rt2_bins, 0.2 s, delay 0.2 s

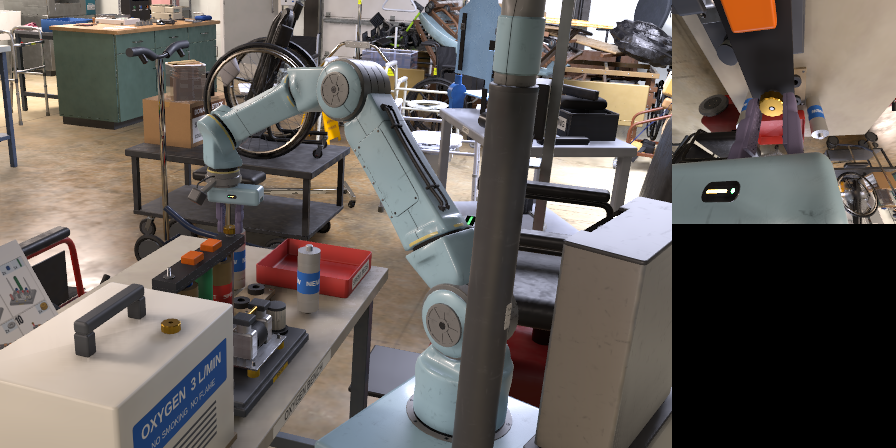R 635 -23 244, -1 0 -100, 88 47 -1, 25. Base. Camera -419 925 735, 59 -74 -32, -77 -64 4

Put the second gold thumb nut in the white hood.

0 124 129 129 129 128 213 179 128 128 128
